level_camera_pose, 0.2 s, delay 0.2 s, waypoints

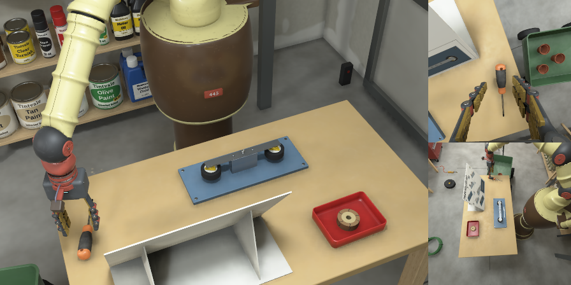R -376 1065 813, 0 100 -1, -100 0 -4, 61. Base. Camera 1166, -3 70 72, 100 4 0
R406766453500600499400500496061 B500500500

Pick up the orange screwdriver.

R405771453500600499400499495056 B501501500
